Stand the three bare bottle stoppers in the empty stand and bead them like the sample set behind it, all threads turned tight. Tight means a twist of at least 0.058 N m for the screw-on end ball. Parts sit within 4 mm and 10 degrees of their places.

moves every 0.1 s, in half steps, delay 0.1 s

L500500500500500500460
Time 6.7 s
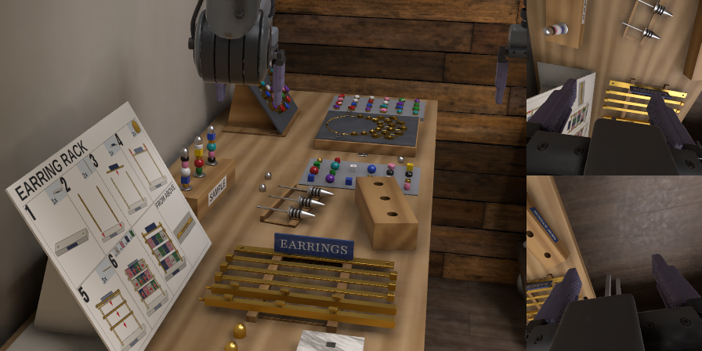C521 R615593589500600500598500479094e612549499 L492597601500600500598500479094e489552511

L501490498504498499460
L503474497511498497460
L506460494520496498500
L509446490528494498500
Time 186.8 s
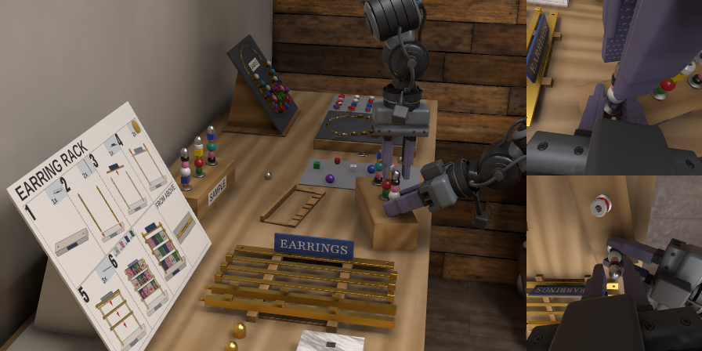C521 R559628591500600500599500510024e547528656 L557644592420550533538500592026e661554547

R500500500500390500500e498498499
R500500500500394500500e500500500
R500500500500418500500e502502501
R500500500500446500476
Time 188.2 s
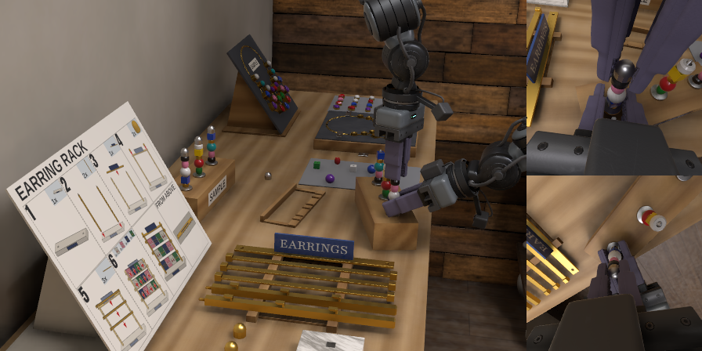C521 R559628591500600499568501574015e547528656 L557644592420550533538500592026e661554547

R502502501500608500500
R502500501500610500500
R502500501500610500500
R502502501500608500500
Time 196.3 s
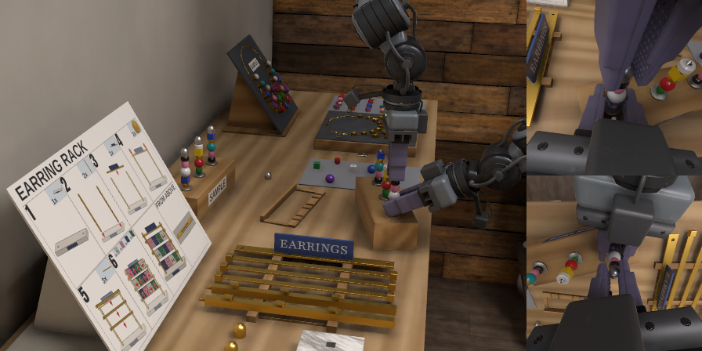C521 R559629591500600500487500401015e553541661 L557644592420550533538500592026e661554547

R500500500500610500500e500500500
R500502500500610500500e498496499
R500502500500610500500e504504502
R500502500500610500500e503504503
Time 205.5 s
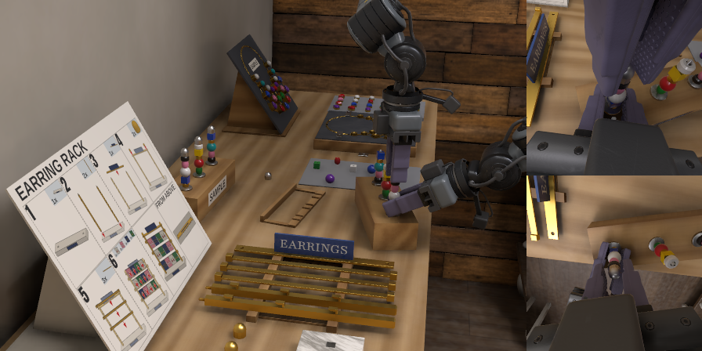C521 R560629591500600500488500599024e558547662 L557644592420550533538500592026e661554547

hold
R497500501500478500500e489488500
R497500501500458500500
R500500500500462500500
R503500499498474499500
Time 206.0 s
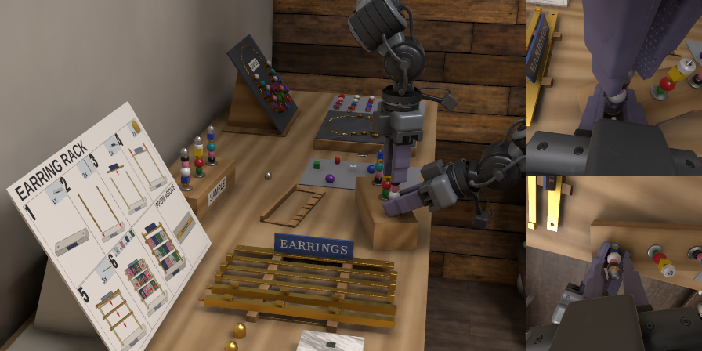C521 R559629591500600500469500595024e556545662 L557644592420550533538500592026e661554547

hold
R499500502500496500500
hold
R500500500500500500476
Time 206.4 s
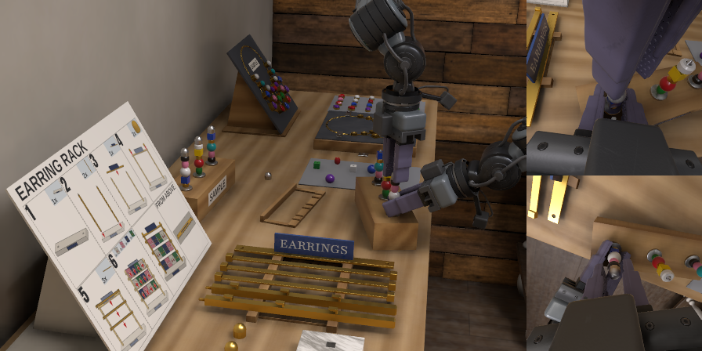C521 R559629591500600500461500592024e555544662 L557644592420550533538500592026e661554547

hold
hold
hold
hold
hold
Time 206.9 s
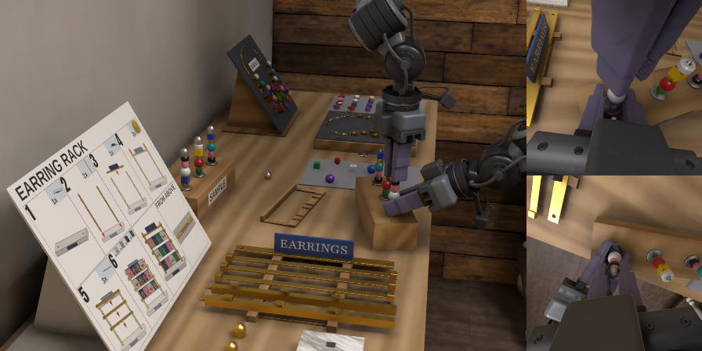C521 R559629591500600500461500592015e555544662 L557644592420550533538500592026e661554547

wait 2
R500500500500516500500
R500500500500532500500
R500500500500532500500
R500500500500524500500
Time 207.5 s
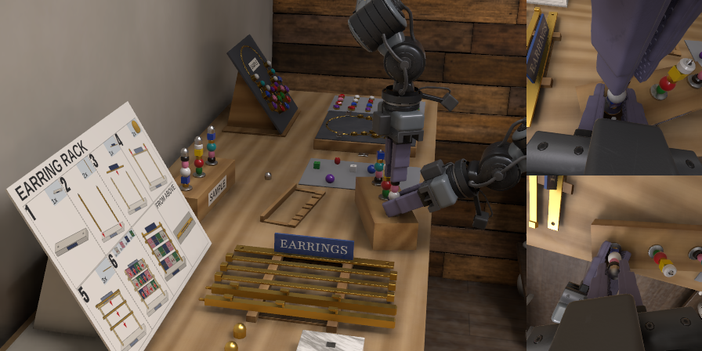C521 R559629591500600500475500597015e556545662 L557644592420550533538500592026e661554547

R500500500500520500500
R500500500500514500500
R502500501500508500500
hold
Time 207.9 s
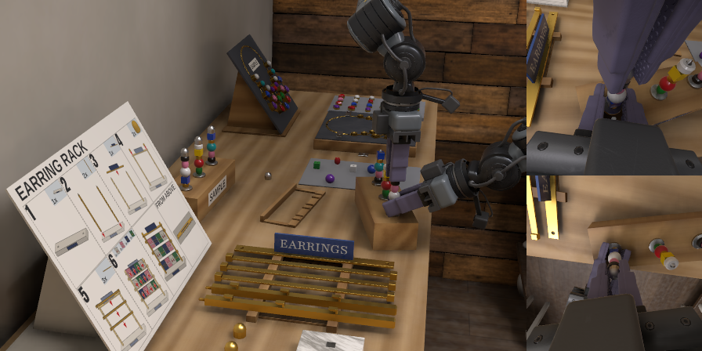C521 R559629591500600500487500599015e557546662 L557644592420550533538500592026e661554547

hold
R500500500500500500510
R500500500500500500509
hold
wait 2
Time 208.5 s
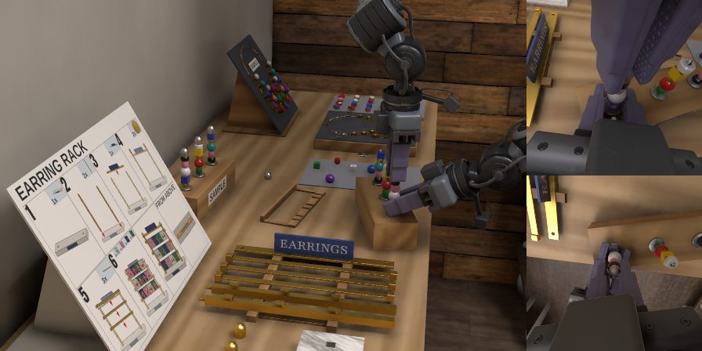C521 R559629591500600500488500599024e557547662 L557644592420550533538500592026e661554547

hold
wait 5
R493478510500494500500e483484508 L500500500502500501514
R482460525500488500500e461462520
R459470552500482500500e444446543 L499500502500500500500
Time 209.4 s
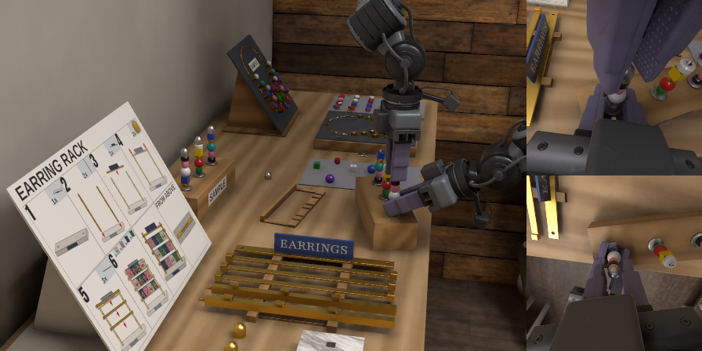C521 R559627591500600500486500599024e556545663 L557644592420550533538500592026e661554547

R444488576501476498500e446448568 L504500500
R436500590501472498500e460464579 L520492494
R437508588500470500500 L540482483
R438516584500470500500 L557476481
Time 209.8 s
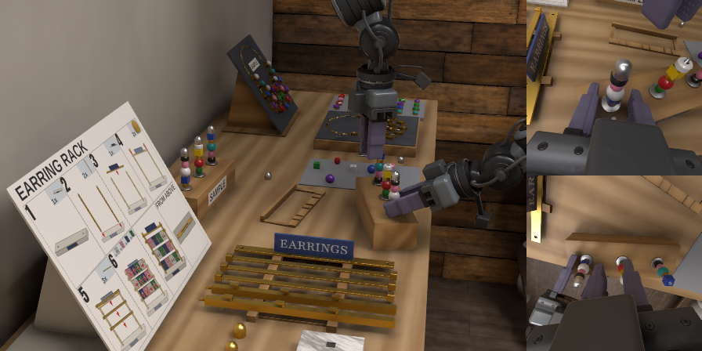C521 R547623607500600500469500595024e545535676 L559643591420550533538500592040e663552547

R438522584500472500500 L561472492
R438528584500472500500 L537480530
R438534584500472500500 L507492567
R436538585500472500500e498484548 L483502582
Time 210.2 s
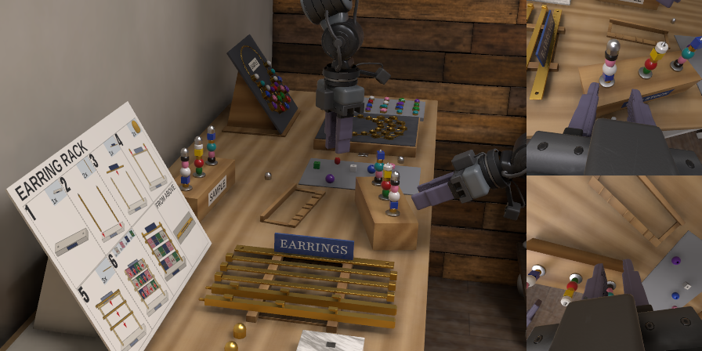C521 R534628625500600500449500586024e543532693 L570638591420550533538500592040e670545546

R439540582500470500500 L472510573
R441540579500470500500 L460516550
R441540579500472500500 L453522532
R439540578499472502500 L454520519
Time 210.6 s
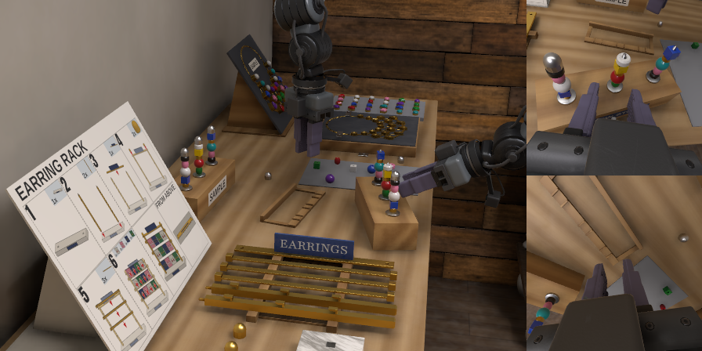C521 R518638646501600500429501570024e543529704 L563640607420550533538500593040e664553557

R440542580499472502500 L466514513
R443542579500476500500 L483506508
R448540571500482500500 L495502502
R464538547502490501500
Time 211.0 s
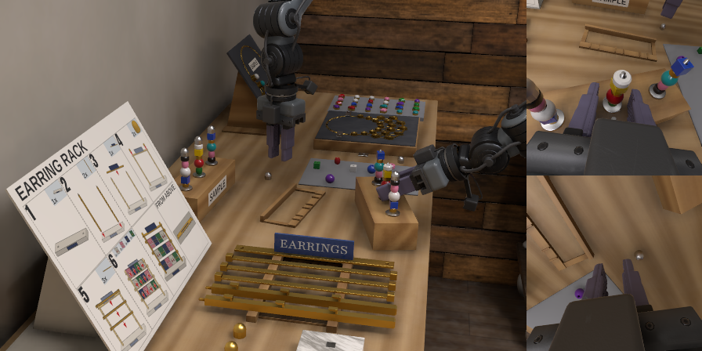C521 R507646662501600500418501557024e544529705 L557643610420550533538500592040e661556559

R482536525502494501500
R495522506
R499506502
R498500499
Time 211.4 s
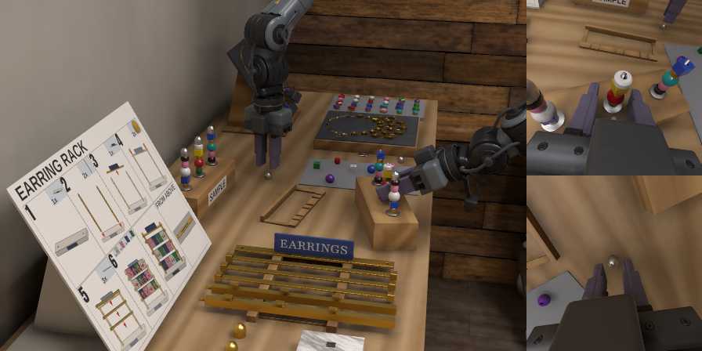C521 R502654669501600500414500552024e545533701 L557643610420550533538500592040e660556559

hold
hold
hold
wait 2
Re511514509
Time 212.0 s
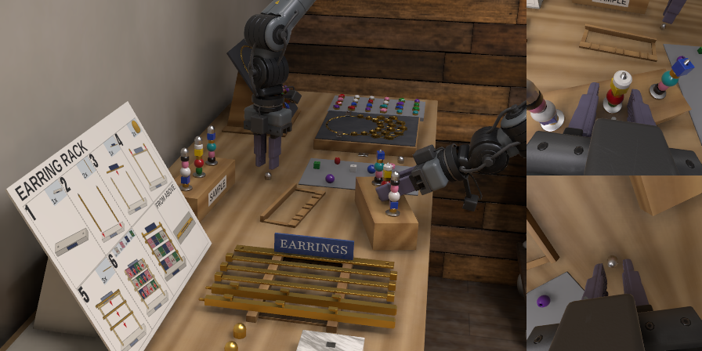C521 R501654669500600500415500552024e545533700 L557643610420550533538500592040e660556559

Re520528513
Re525532513
Re525532509
Re528532506
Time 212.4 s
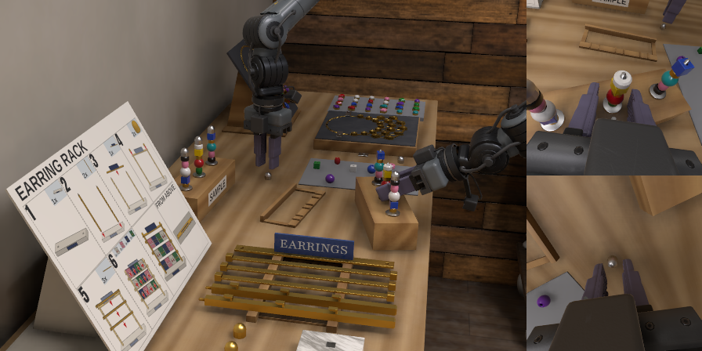C521 R501653669500600500415500552024e548538703 L557643610420550533538500592040e661556558

Re526530505
Re525528503
Re526530501
Re529530500
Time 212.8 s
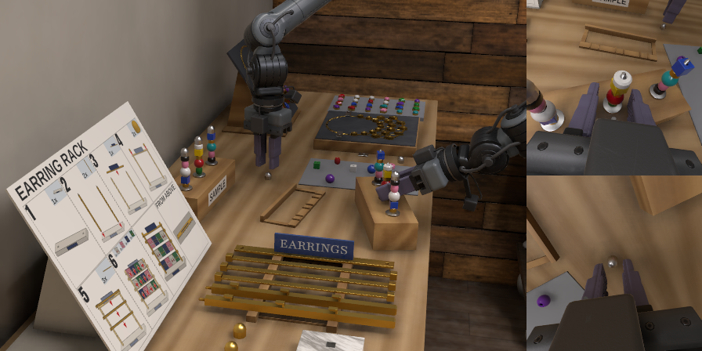C521 R501653669500600500414500552024e554545703 L557643610420550533538500592040e661556558

Re529530498
Re530528496
Re531528494
Re532530492
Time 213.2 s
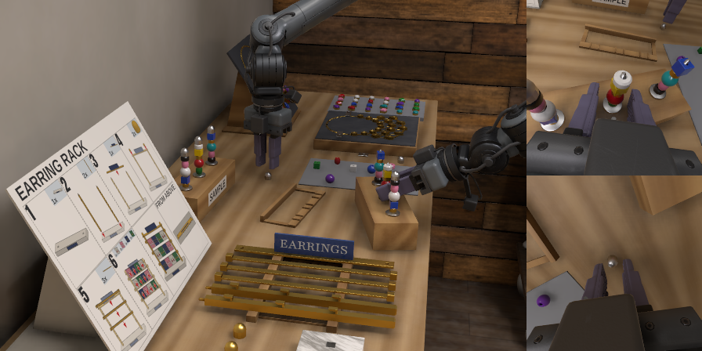C521 R501654669500600500414500552024e560551703 L557643610420550533538500592040e661556558

Re533530491
Re534528489
Re535526485
Re536526483
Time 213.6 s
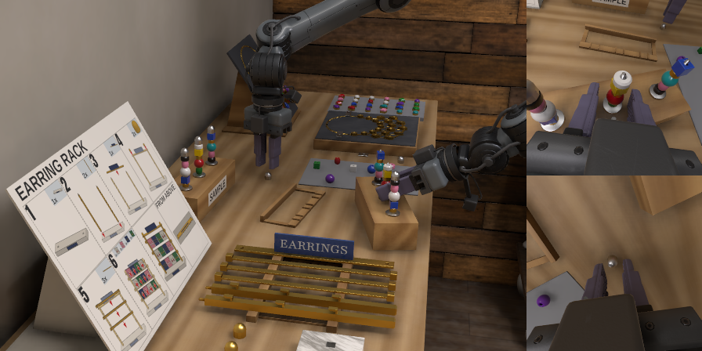C521 R501653669500600500414500552024e567558700 L557643610420550533538500592040e661556558

Re535526481
Re536526479
Re534524478
Re532520477
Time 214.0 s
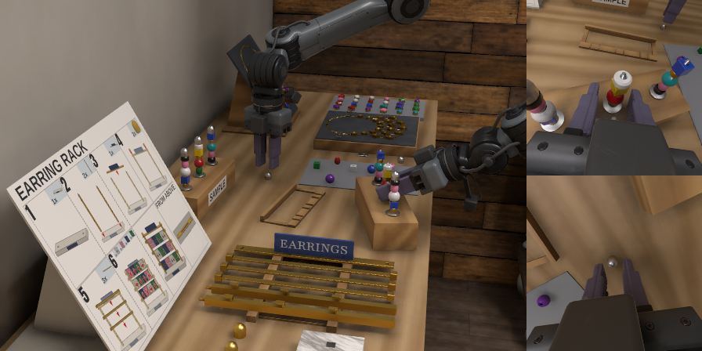C521 R501654669501600500415500552024e575564696 L557643610420550533538500593040e661556558

Re530516476
Re524512480
hold
hold
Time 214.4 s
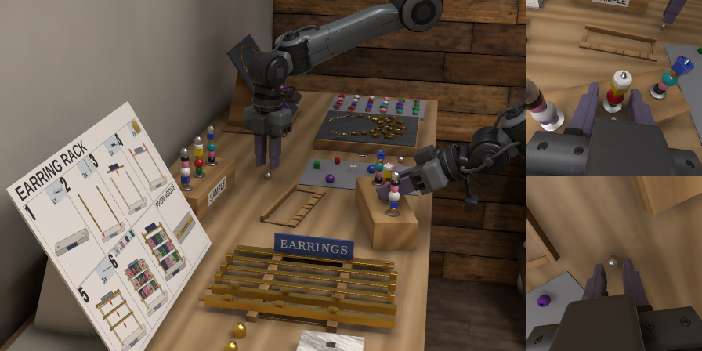C521 R501654669500600500415500552024e581567691 L557643610420550533538500592040e661556558

hold
hold
R503504499
R503516499
R503528499
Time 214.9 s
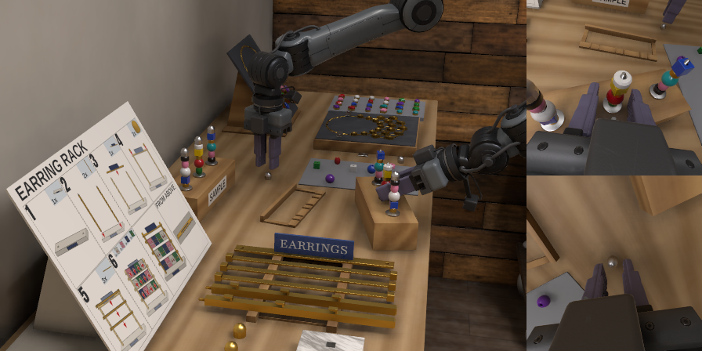C521 R501654669500600500415500552024e581567691 L557643610420550533538500592040e661556558

R503530499 L498504504
R503526499 L496506505
R500516500
hold
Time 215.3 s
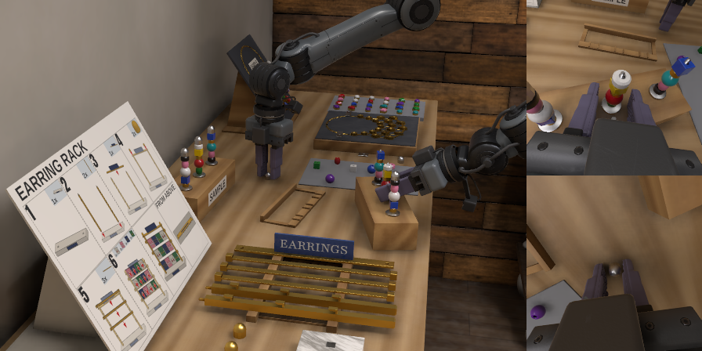C521 R502660669500600500415500552024e579566690 L557644611420550533538500592040e660557559

R501500498
R503500499500500500476 L500500500500500500460
hold
hold
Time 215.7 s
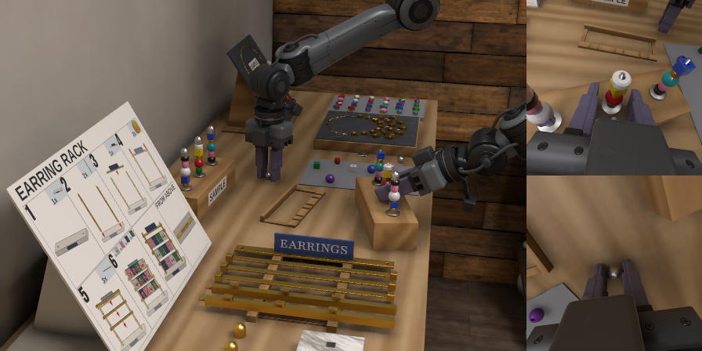C521 R502661668500600500415500552024e579566690 L556644611420550533538500593040e660557559

hold
hold
hold
hold
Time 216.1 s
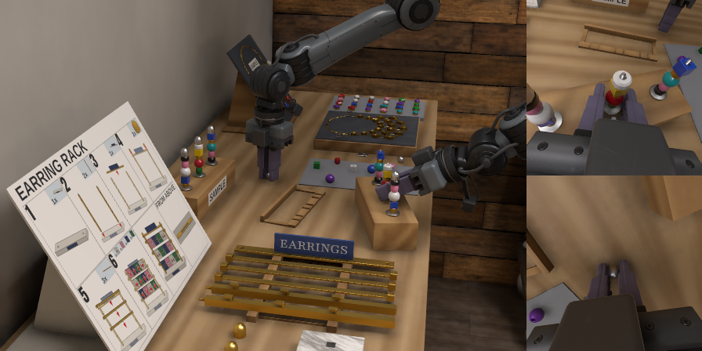C521 R502661668500600500415500552015e579566690 L556644610420550533538500593026e660557559

hold
Re508504493
Re515508481
R500500500e520510474
Re519510473
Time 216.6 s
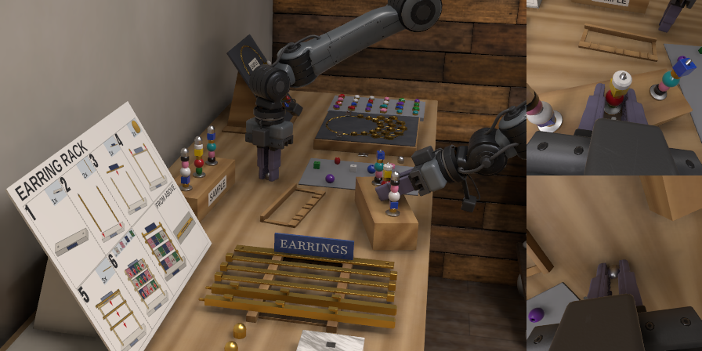C521 R502661668500600500415500552015e580567688 L556644610420550533538500593026e660557559

Re515506472
Re511504470
Re507502470
Re504500471
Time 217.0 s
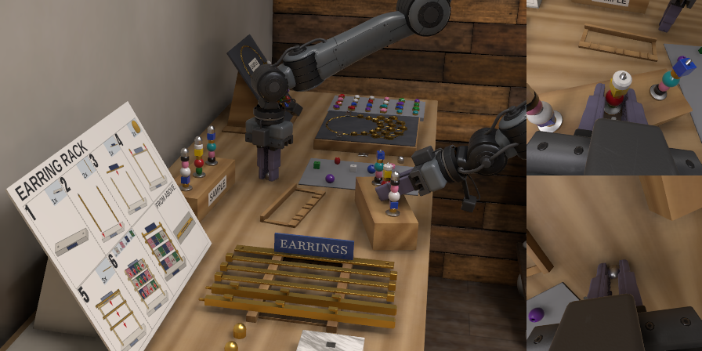C521 R502661668500600500415500552015e584569682 L556644610420550533538500593026e660557559

R500494500500498500500e503498473
R501476498500488500500e511504490
R505454494500474500500e525510507
R523442478500456500500
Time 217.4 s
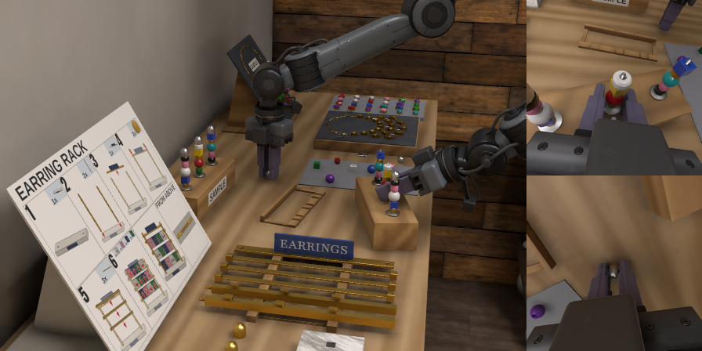C521 R502658668500600500413500549015e585569677 L556644610420550533538500593026e660557559

R540438459500440500500
R553444445500434500500
R559450441500434500500
R561452437501434498500
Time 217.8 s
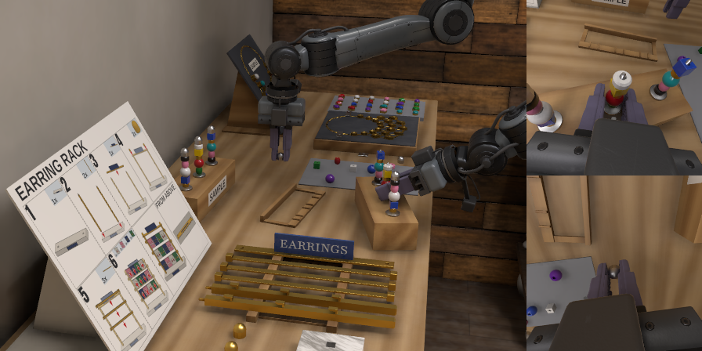C521 R510645660500600500400500509015e597573680 L556644610420550533538500593026e660557559

R561452437501432498500
R559452437498432499500
R560452439498434499500
R558454438501434498500
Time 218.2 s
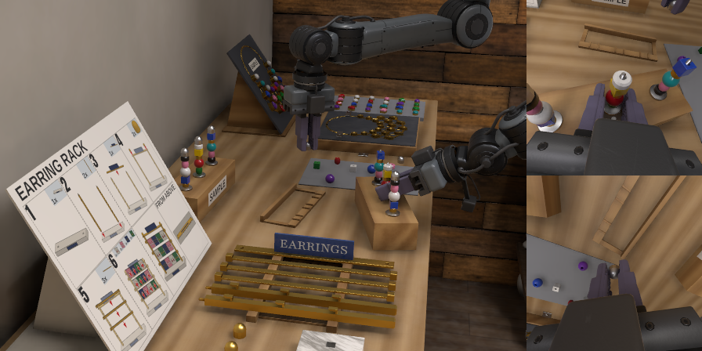C521 R524634646500600500409500459015e607575682 L556644610420550533538500593026e660557559

R559458437501434498500
R563464434498434499500
R565472433498436499500
R566482431500436500500
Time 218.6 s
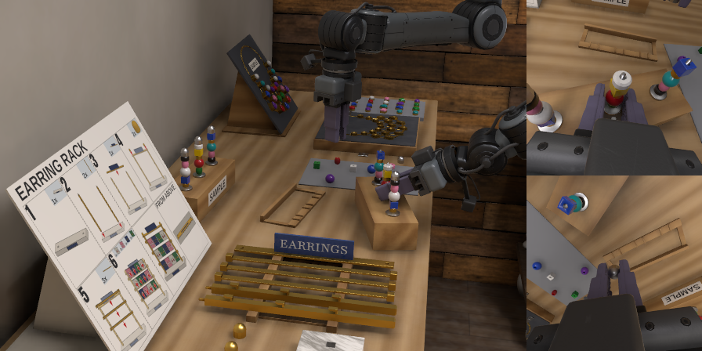C521 R537625632500600500441500419015e613575679 L556644610420550533538500593026e660557559

R567490429500438500500
R565496433501448498500e510500493
R558500438501462498500
R541508457498478499500
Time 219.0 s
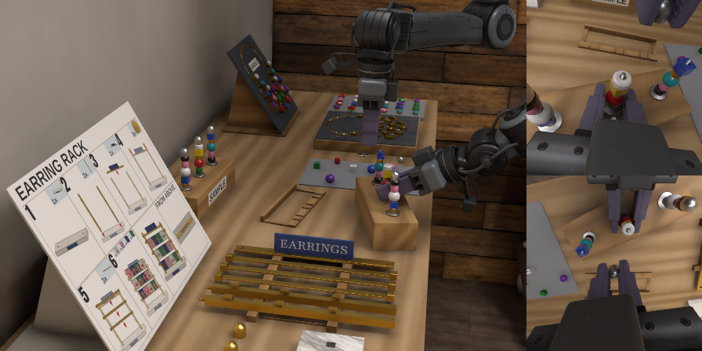C521 R552622616500600501483500401015e617575677 L556644610420550533538500593026e660557559

R525512474498490499500
R511508490
R503502497500500500500
R500500500
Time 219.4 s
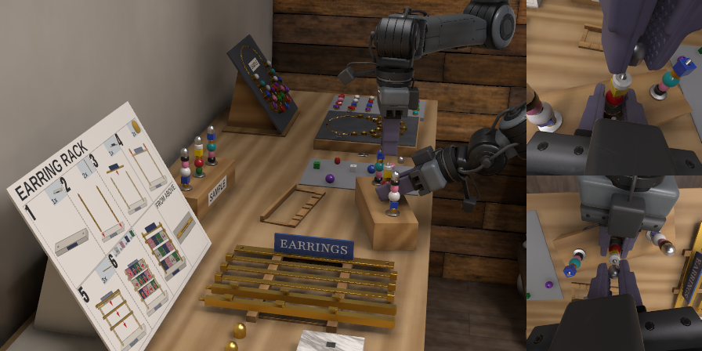C521 R558624609500600500494500400015e617575676 L556644610420550533538500593026e660557559

hold
R499504502
R499516502
R497526501
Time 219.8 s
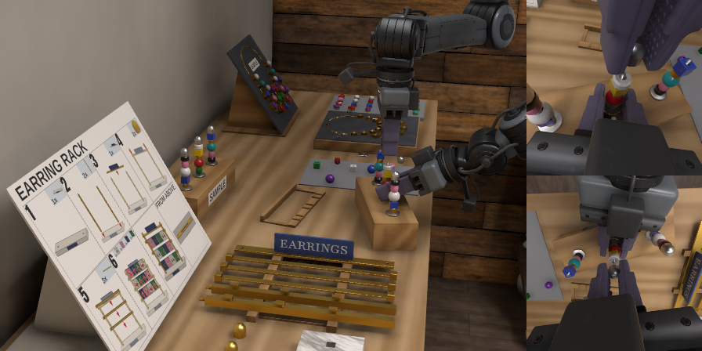C521 R558624609500600500494500400015e616575677 L556644610420550533538500593026e660557559

R498524499
R500514500
R502508501
hold
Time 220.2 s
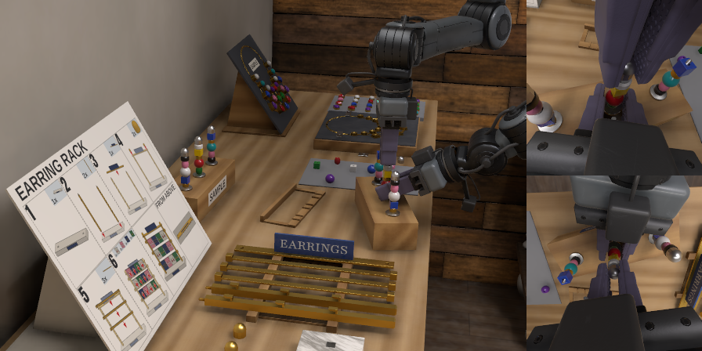C521 R558629609500600500494500400015e615575678 L556644610420550533538500593026e660557559

R500502500
hold
hold
R499502502500546500500
R501502503500592500500
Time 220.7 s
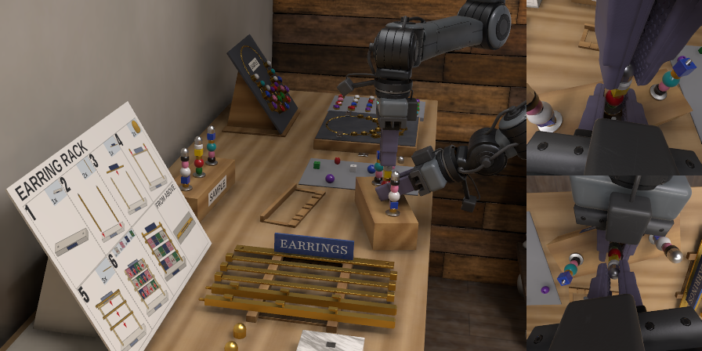C521 R558629609500600500489500401015e615575678 L556644610420550533538500593026e660557559

R501502503500608500500
R501502503500610500500
R502502501500610500500
R502502501500608500500
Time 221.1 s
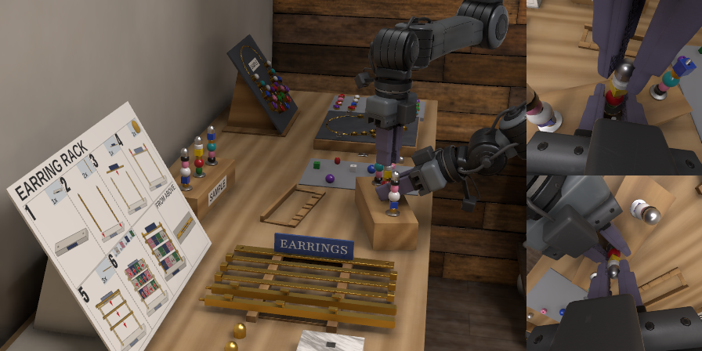C521 R558629610500600500420500440015e615575680 L556644610420550533538500593026e660557559

R502502501500608500500
R502502501500610500500
R502502501500610500500
R502502501500610500500
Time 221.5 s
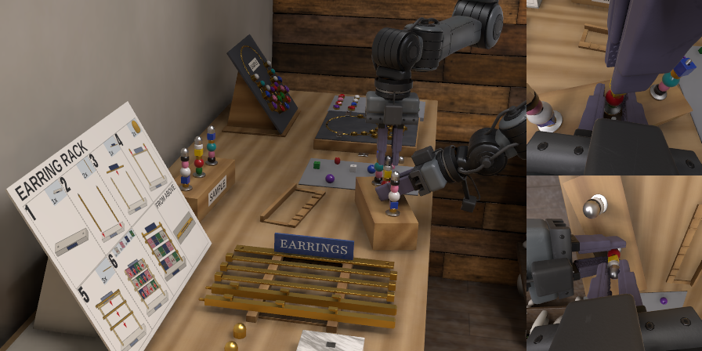C521 R558629610500600500402500518015e613575682 L556644610420550533538500593026e660557559

R502502501500610500500
R502502501500608500500
R502502501500608500500
R503502499500608500500
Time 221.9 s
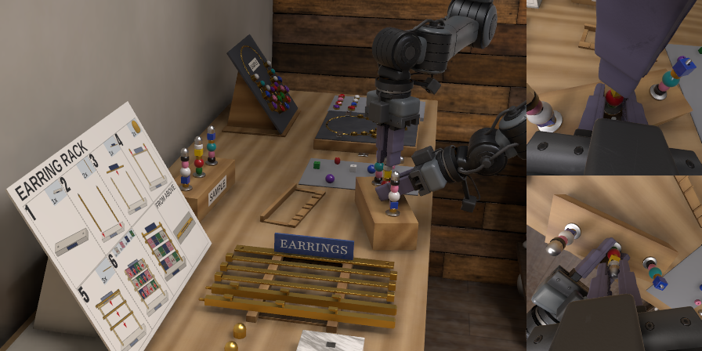C521 R559629610500600500457500590015e609575682 L556644610420550533538500593026e660557559

R503502499501608498500e473496486
R503502499501608498500
R501502498500608500500
R500502500500608500500
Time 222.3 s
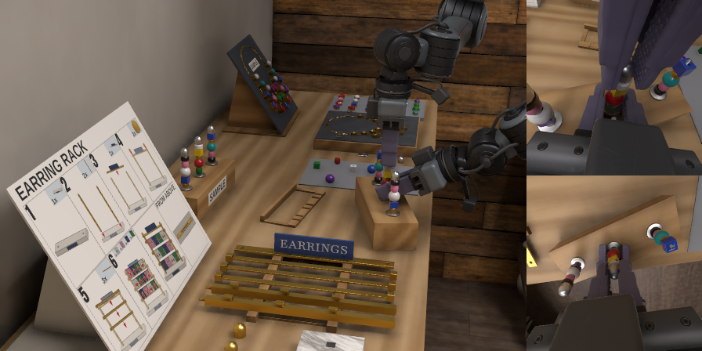C521 R559629609500600500529500596015e604575680 L556644610420550533538500593026e660557559

R500502500500608500500e488496488
R500502500500606500500e494498493
R500502500500608500500e499500497
R500502500500608500500e501500498
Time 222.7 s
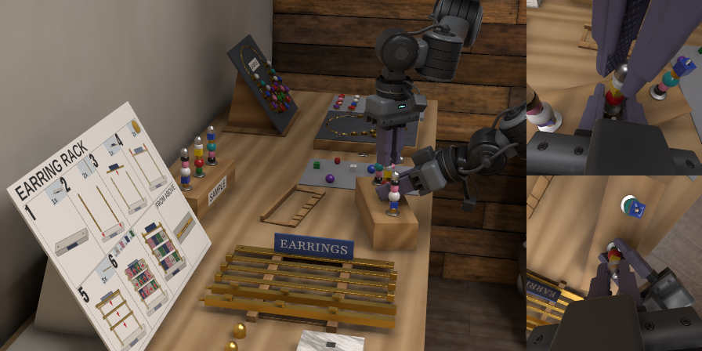C521 R559629609500600500590500543015e601574678 L556644610420550533538500593026e660557559

R500502500500608500500e503500499
R500502500500608500500e503500499
R500502500500606500500e503500499
R500500500500602500500e501500498
